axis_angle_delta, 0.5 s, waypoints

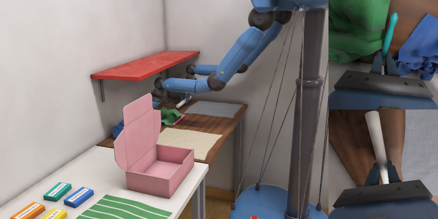R 668 -142 40, 25 3 -97, -96 -10 -25, 26. L 689 266 47, 39 4 -92, -11 99 0, 13. Base. Camera -294 1677 642, 50 -81 -31, -86 -51 -5

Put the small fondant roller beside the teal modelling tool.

right position: -4.4 1.7 1.9; rotation: 0.06 -1.00 0.00 5.2; gripper: 0.1
left position: -2.7 0.8 1.7; rotation: 0.08 -1.00 0.00 3.7; gripper: 0.0
